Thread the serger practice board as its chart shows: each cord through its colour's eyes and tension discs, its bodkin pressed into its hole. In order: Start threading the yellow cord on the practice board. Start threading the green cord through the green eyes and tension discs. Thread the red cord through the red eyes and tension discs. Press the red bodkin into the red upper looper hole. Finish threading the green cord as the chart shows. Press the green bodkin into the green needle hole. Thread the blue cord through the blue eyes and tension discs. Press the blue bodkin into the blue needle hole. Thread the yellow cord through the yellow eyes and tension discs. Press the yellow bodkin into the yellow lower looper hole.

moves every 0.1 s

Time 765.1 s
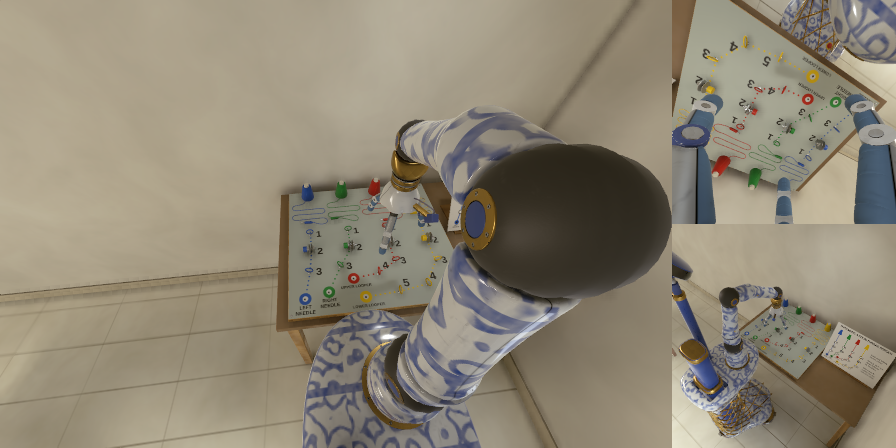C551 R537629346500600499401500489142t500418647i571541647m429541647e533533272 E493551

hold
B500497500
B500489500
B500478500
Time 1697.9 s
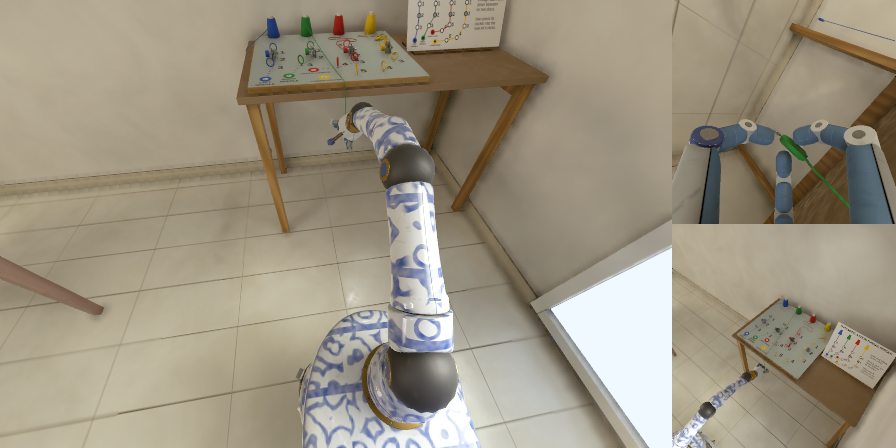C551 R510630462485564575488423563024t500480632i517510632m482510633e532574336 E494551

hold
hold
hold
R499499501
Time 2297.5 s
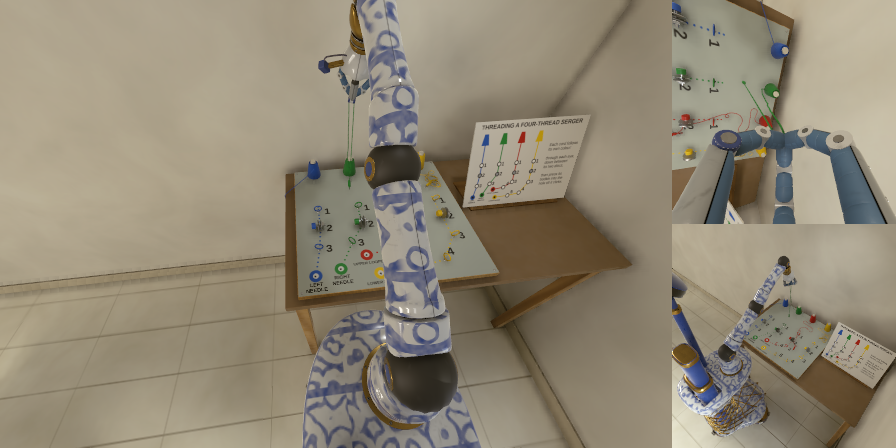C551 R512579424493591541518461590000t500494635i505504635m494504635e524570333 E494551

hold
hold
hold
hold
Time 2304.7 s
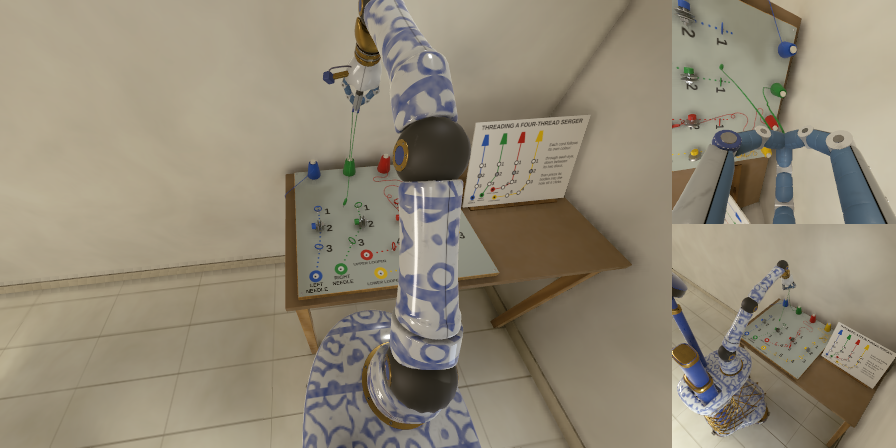C551 R515583419493591541518461590000t500494635i505504635m494504635e531552317 E494551

R497501500
R498500500
R498500500
R497501501
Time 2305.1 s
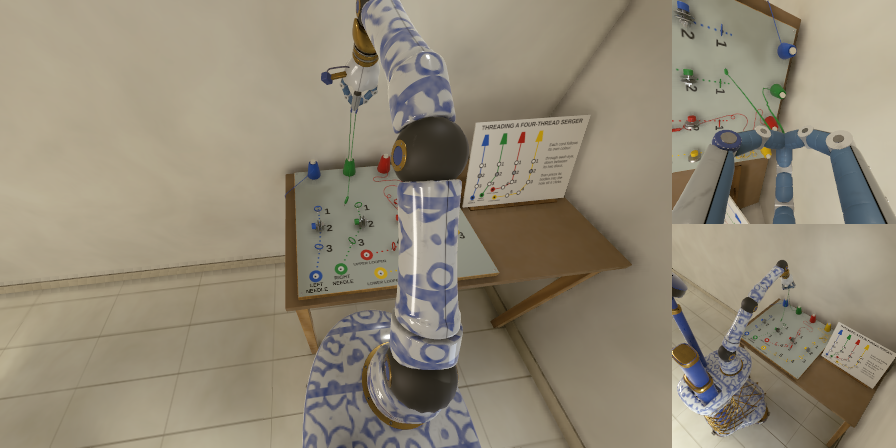C551 R514584419493591541518461590000t500494635i505504635m494504635e531552317 E494551

R497501501
R498500500
R498500500
R498500500
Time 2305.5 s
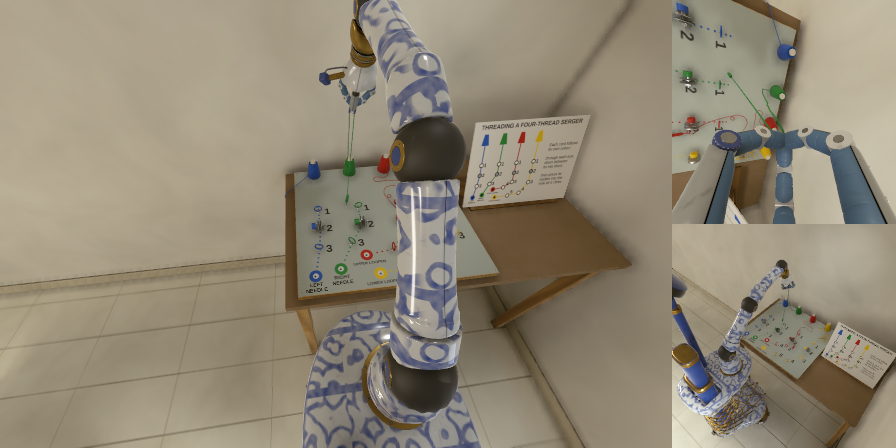C551 R513584419493591541518461590000t500494635i505504635m494504635e530552317 E494551

R498501500
R498500500
R498500500
hold
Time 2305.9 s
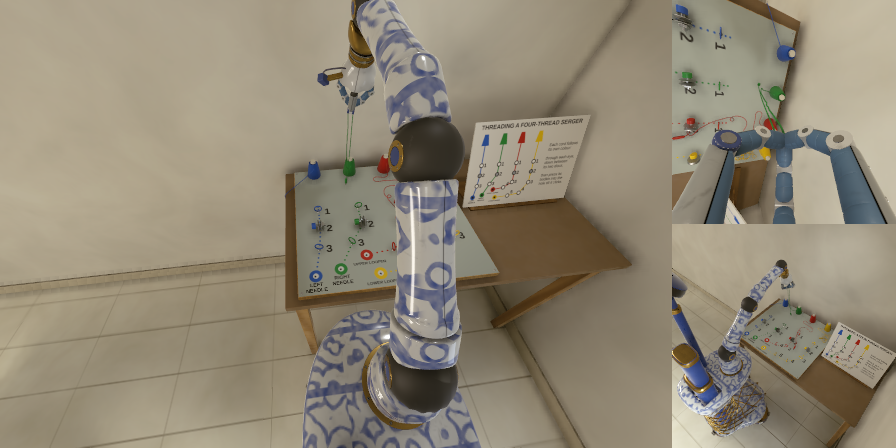C551 R512584419493591541518461590000t500494635i505504635m494504635e530552317 E494551

R499500500
hold
hold
hold
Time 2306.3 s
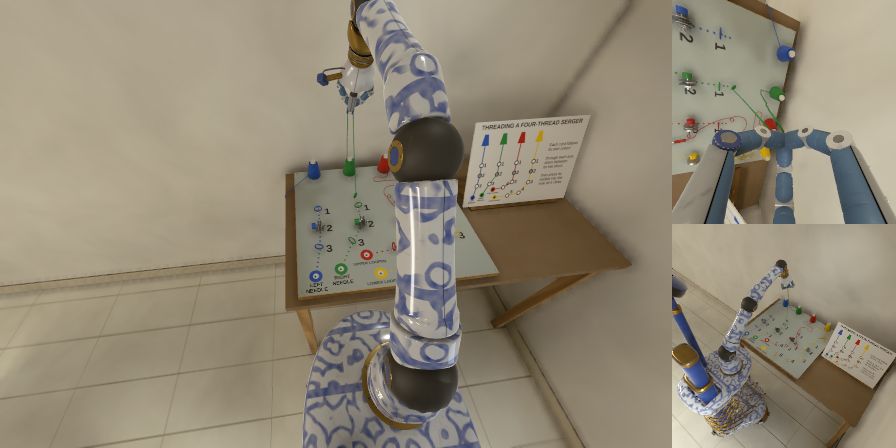C551 R511584419493591541518461590000t500494635i505504635m494504635e530552317 E494551

hold
hold
hold
hold
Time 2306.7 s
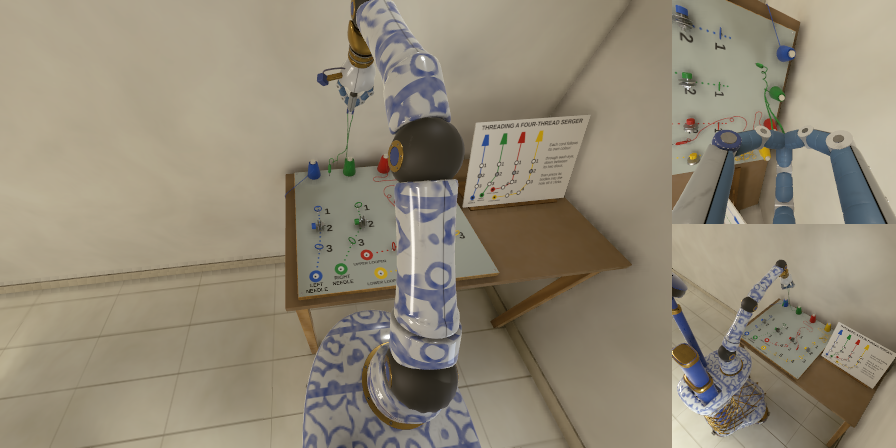C551 R511584419493591541518461590000t500494635i505504635m494504635e530552317 E494551

hold
hold
hold
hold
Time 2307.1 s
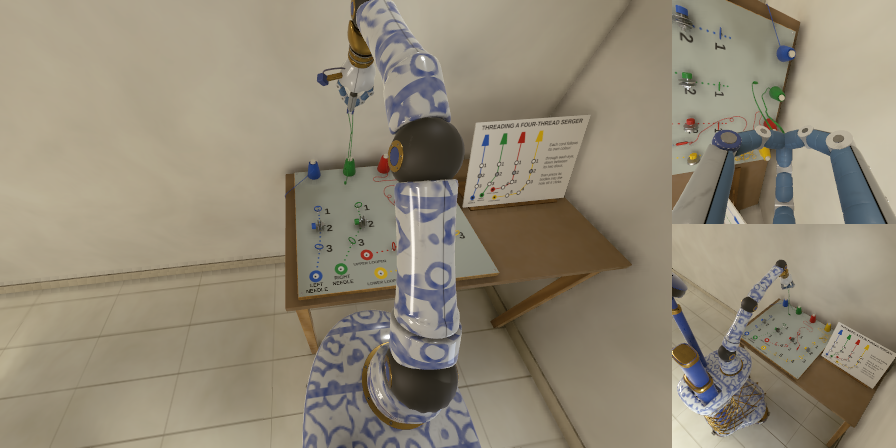C551 R511584419493591541518461590000t500494635i505504635m494504635e530552317 E494551

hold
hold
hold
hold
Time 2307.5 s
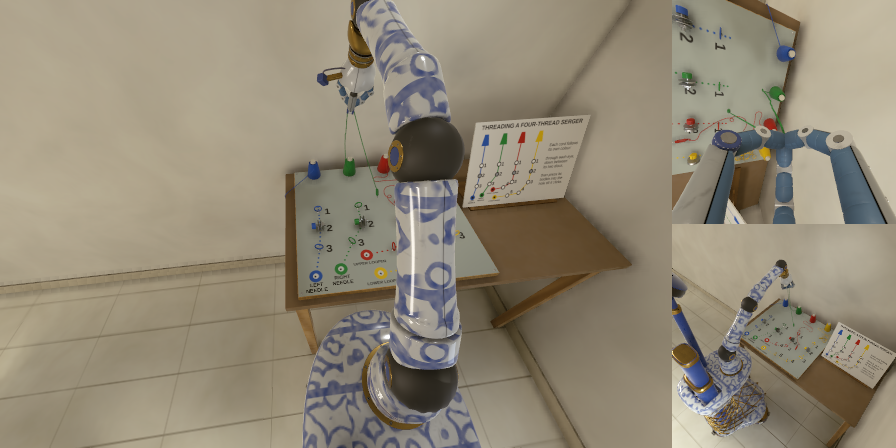C551 R511584419493591541518461590000t500494635i505504635m494504635e530552317 E494551

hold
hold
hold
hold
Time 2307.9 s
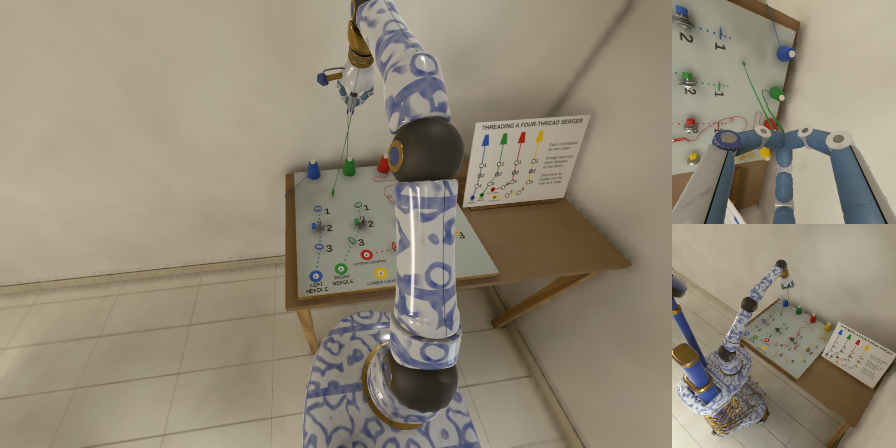C551 R511584419493591541518461590000t500494635i505504635m494504635e530552317 E494551

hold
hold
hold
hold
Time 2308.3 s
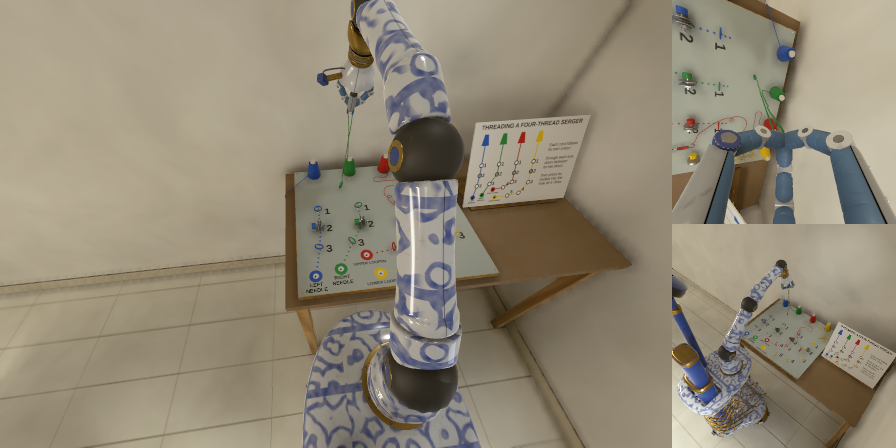C551 R511584419493591541518461590000t500494635i505504635m494504635e530552317 E494551

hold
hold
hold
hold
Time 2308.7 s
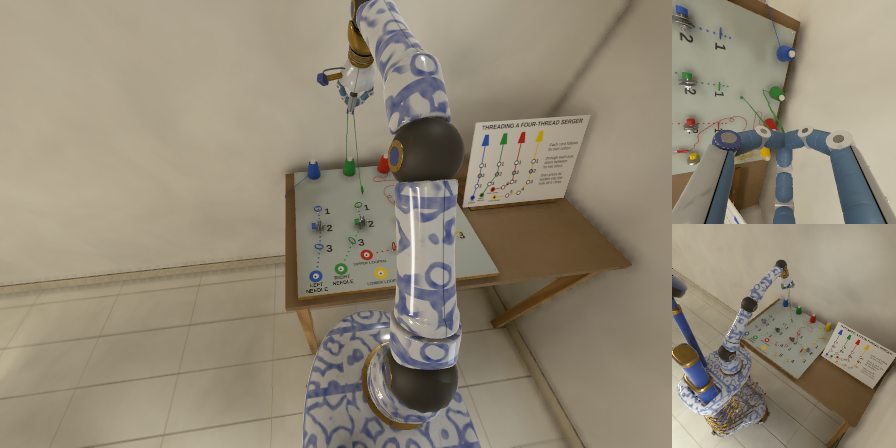C551 R511584419493591541518461590000t500494635i505504635m494504635e530552317 E494551

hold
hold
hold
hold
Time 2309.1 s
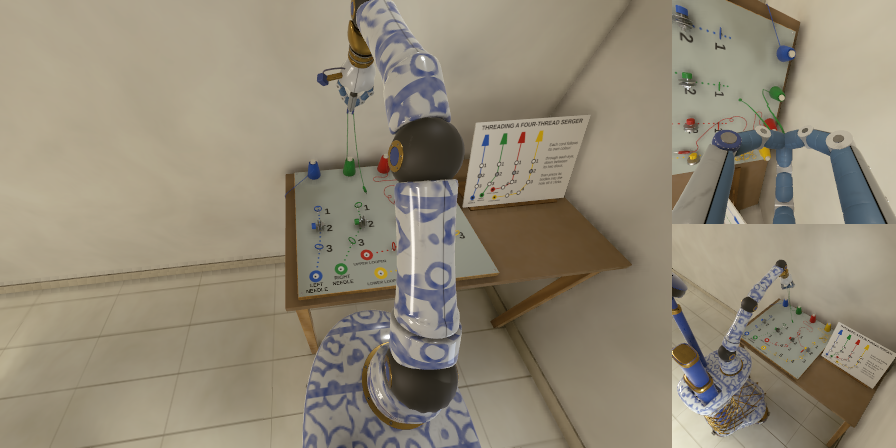C551 R511584419493591541518461590000t500494635i505504635m494504635e530552317 E494551

R496509500
R492519500
R489527501
R486533501
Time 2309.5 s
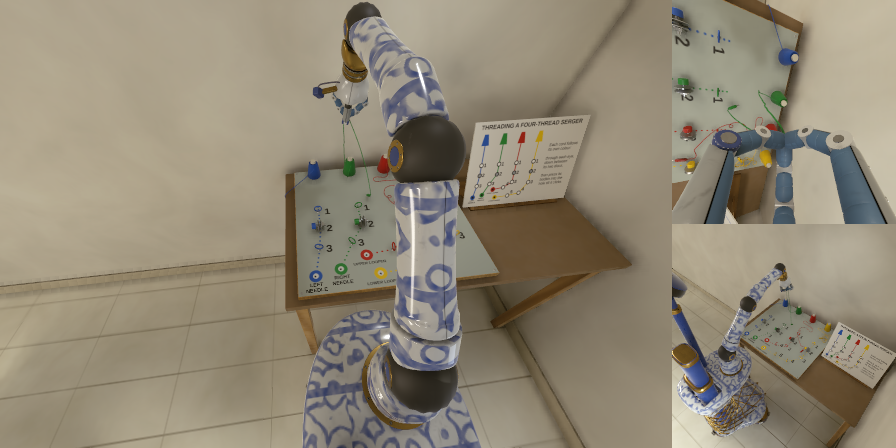C551 R508594420493591541518461590000t500494635i505504635m494504635e529551316 E494551

R483536501
R481537500
R480537500
R478537500
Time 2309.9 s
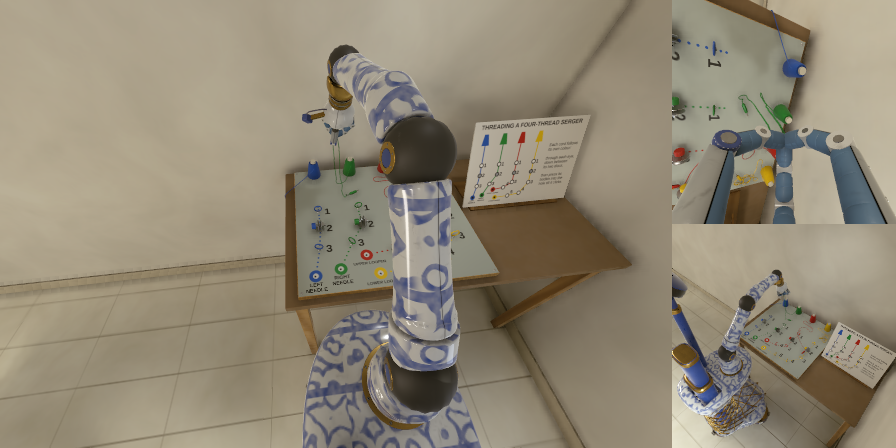C551 R499610420493591541518461590000t500494635i505504635m494504635e526551316 E494551

R476536499
R475535498
R474533498
R473533497499500500500
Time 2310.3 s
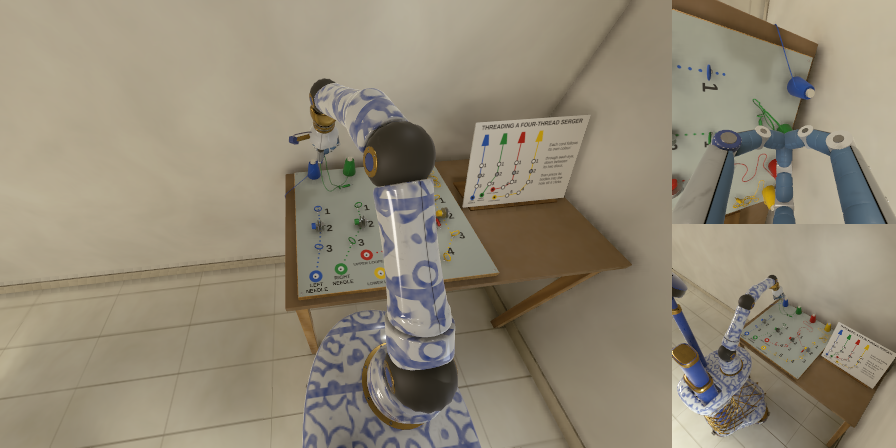C551 R488626419493591541518461590000t500494635i505504635m494504635e521554318 E494551

R473532496496500500500
R472532495493500499500
R472532493492500499500
R473533492491500499500
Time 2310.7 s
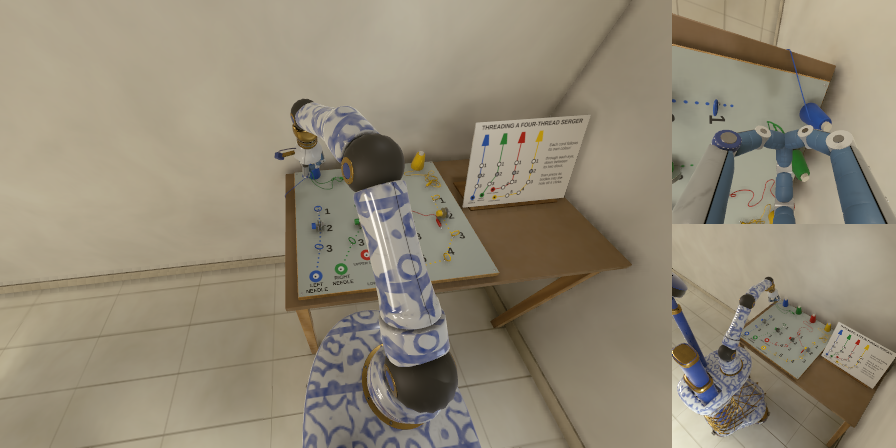C551 R476640416495595531518471594000t500494635i505504635m494504635e514562324 E494551

R475533491491500499500
R476534489492500499500
R478533487495500499500
R481532487
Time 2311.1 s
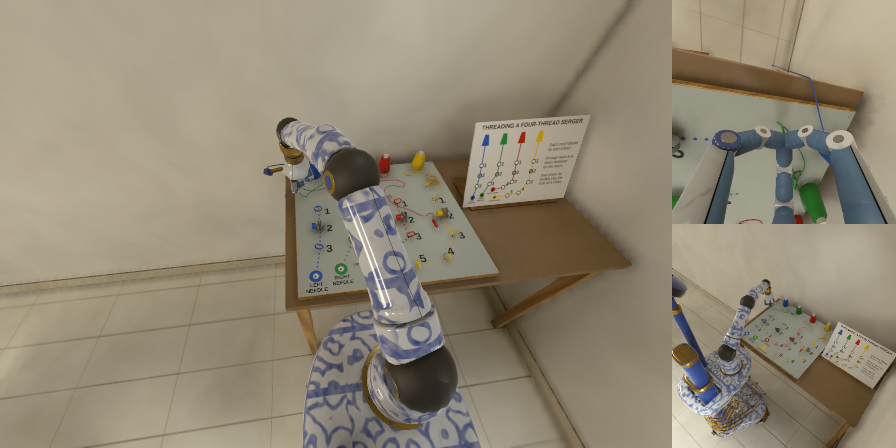C551 R466655411496598521517480596000t500494635i505504635m494504635e506572329 E494551

R485528488
R489522490i492495493
R494513494t500502496i496497494m504497495
Rt500495498i504501497m497502497
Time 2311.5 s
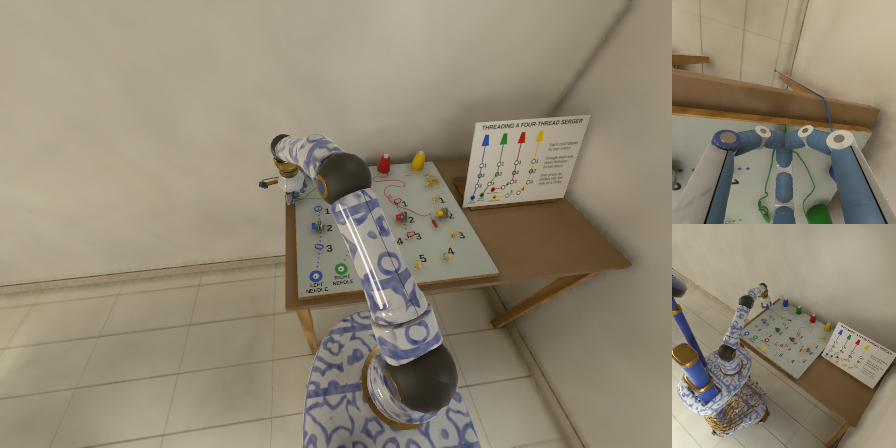C551 R462663408496598521517480596000t500494634i506504634m494504634e503574329 E494551

Rt500490499i509504498m492504498
R500499500t500489500i510505499m491505499
Ri507504500
Rt500497499i503502500
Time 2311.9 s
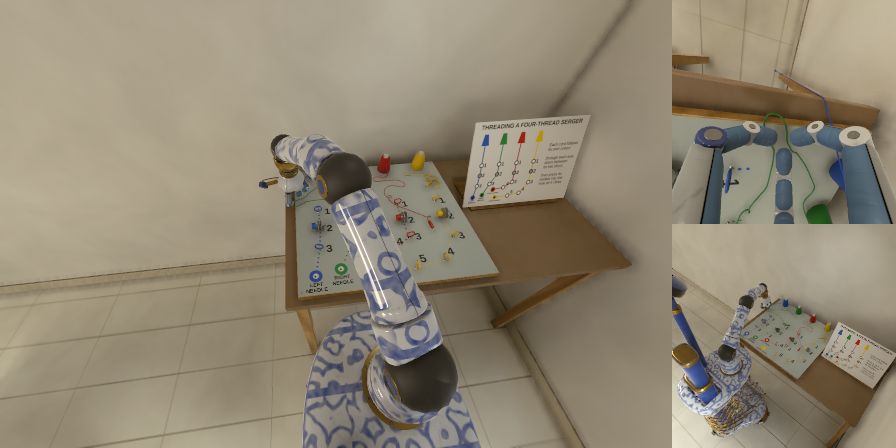C551 R462663408496598521517480596018t500483633i515508633m486508632e503574329 E494551

Rm499501500
R501499500
R506493501499500500500
R513486502498500500500
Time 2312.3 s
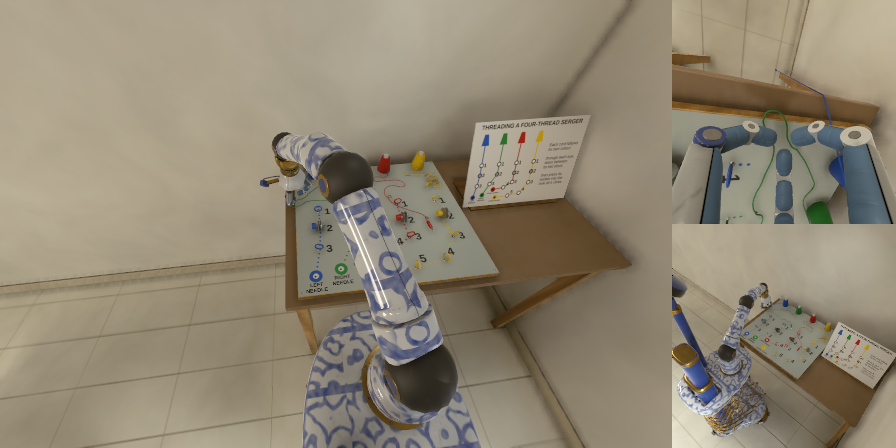C551 R464661408496598520517481597019t500483632i515508633m485509632e504573329 E494551

R525485505497500499500
R535487507496500499500
R543490508495500499500
R546493508494500499500
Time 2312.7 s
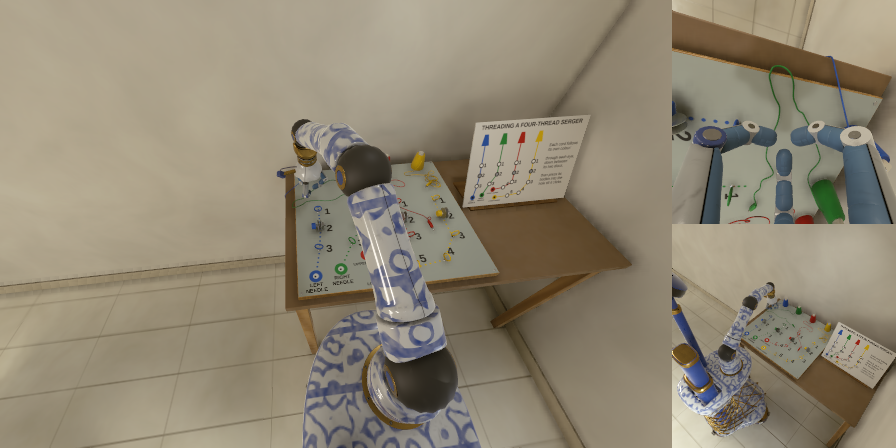C551 R480656411497599514517487598019t500483632i515508633m485509632e511571330 E494551

R548497509494500499500
R548500509494500498500
R548502509494500498500
R546504509494500499500
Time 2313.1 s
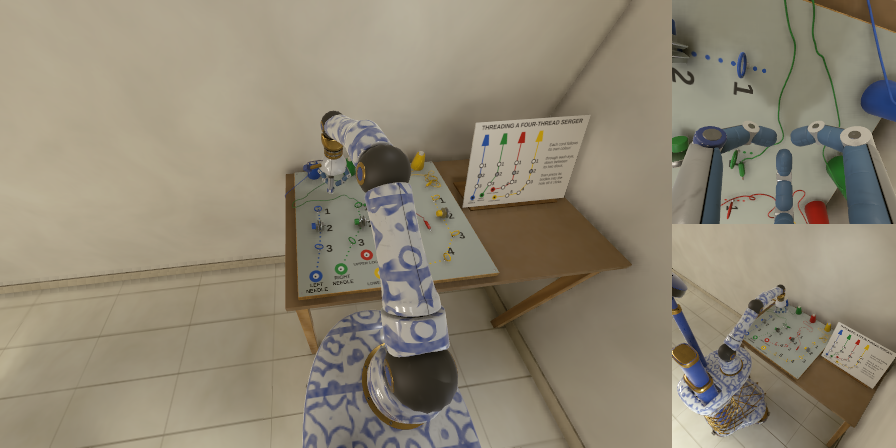C551 R501656414499600505517495598019t500483632i515508633m485509632e521573334 E494551

R539508507495500499500
R530510505496500499500
R517507503
hold
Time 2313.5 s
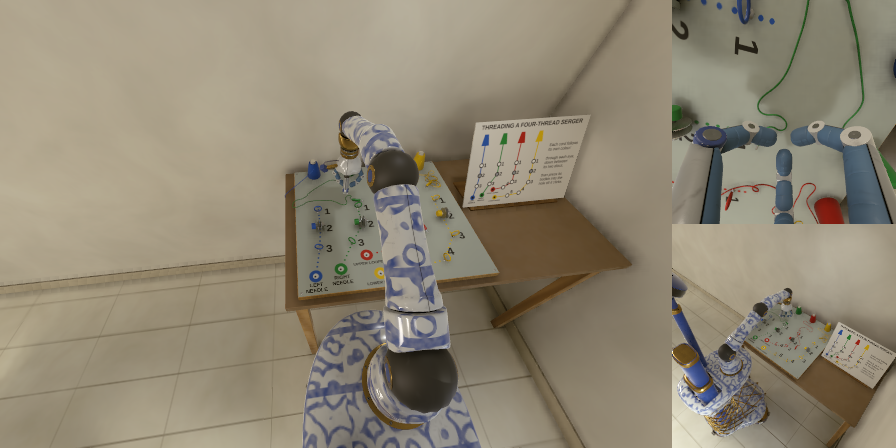C551 R511659416499600500517500599019t500483632i515508633m485509632e526579338 E494551

hold
hold
hold
hold
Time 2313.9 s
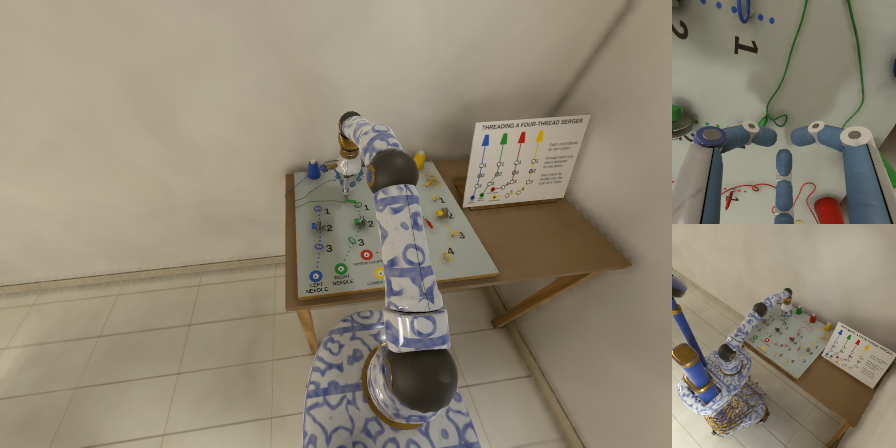C551 R511659416500600500517500599019t500483632i515508633m485509632e526579338 E494551

hold
hold
hold
hold
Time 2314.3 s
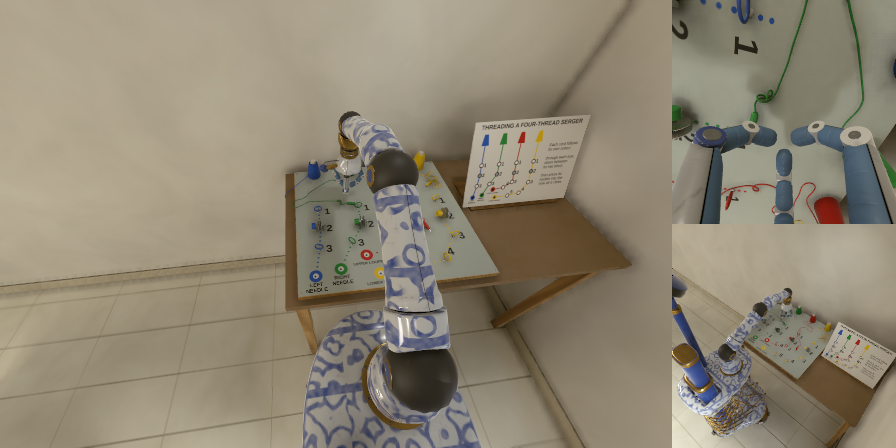C551 R511659416500600500517500599019t500483632i515508633m485509632e526579338 E494551

hold
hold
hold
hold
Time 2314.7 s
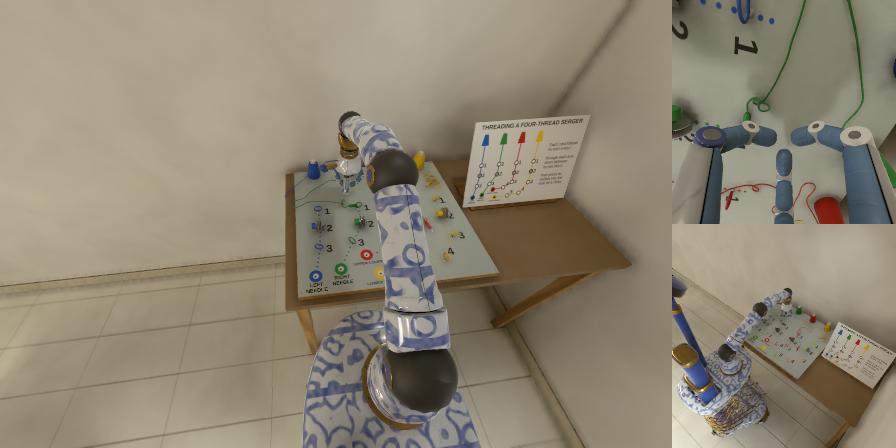C551 R511659416500600500517500599019t500483632i515508633m485509632e526579338 E494551

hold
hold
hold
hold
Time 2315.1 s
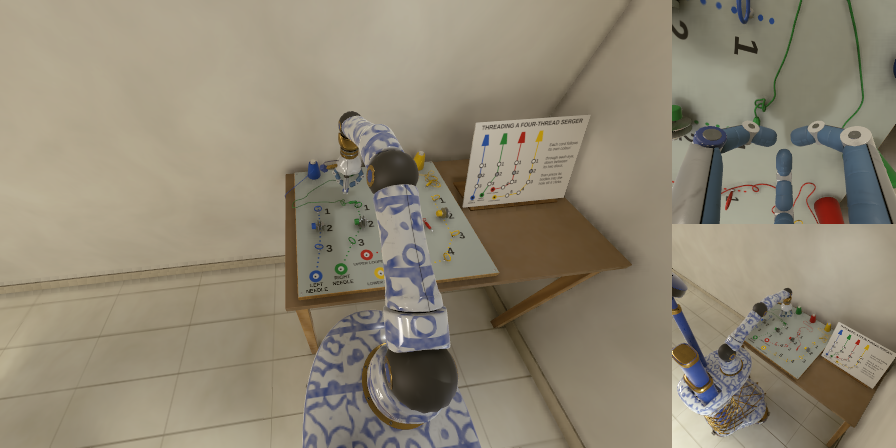C551 R511659416500600500517500599019t500483632i515508633m485509632e526579338 E494551

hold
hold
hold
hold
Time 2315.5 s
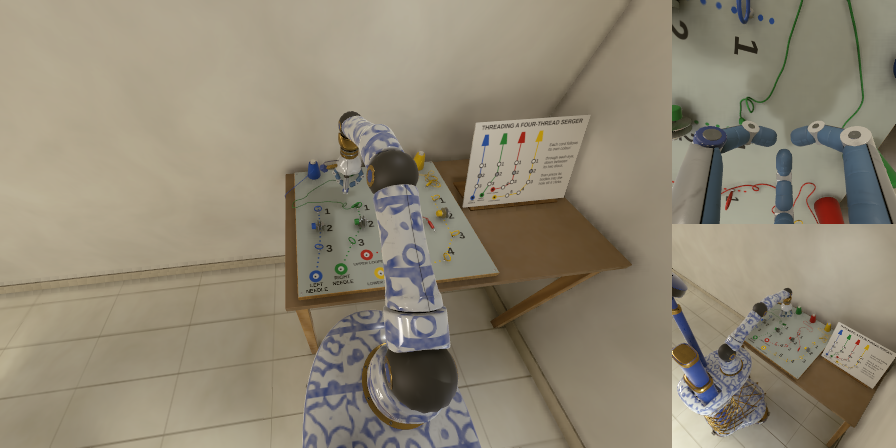C551 R511659416500600500517500599019t500483632i515508633m485509632e526579338 E494551

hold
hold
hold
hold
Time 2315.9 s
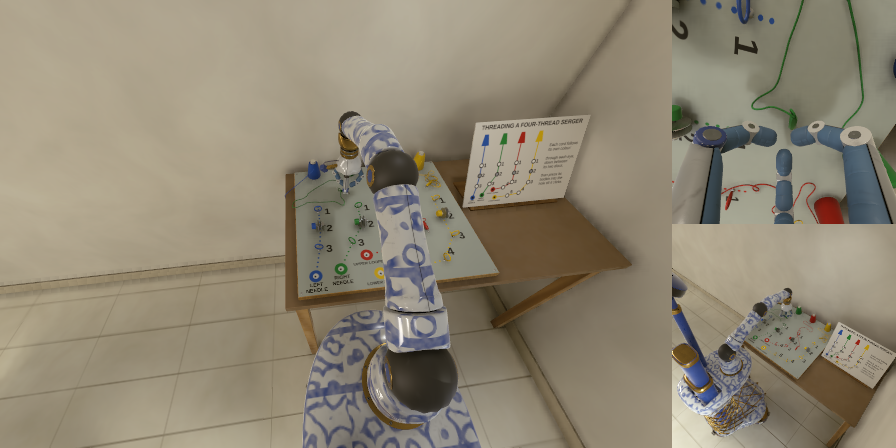C551 R511659416500600500517500599019t500483632i515508633m485509632e526579338 E494551

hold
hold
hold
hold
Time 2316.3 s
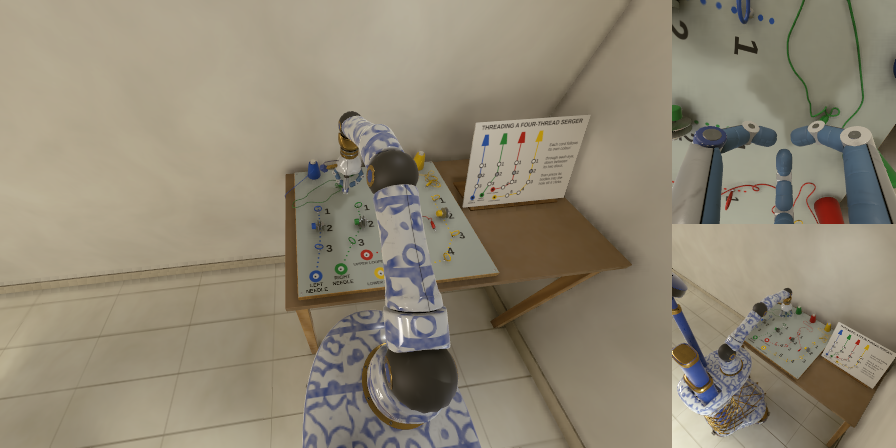C551 R511659416500600500517500599019t500483632i515508633m485509632e526579338 E494551

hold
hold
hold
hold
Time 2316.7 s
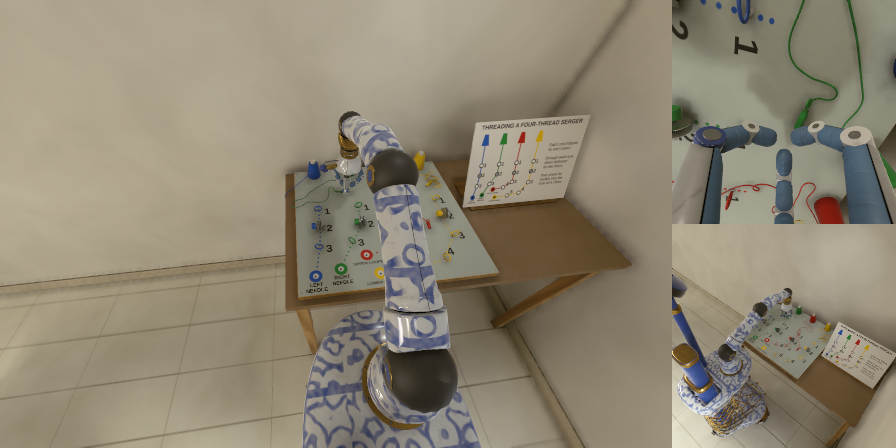C551 R511659416500600500517500599019t500483632i515508633m485509632e526579338 E494551

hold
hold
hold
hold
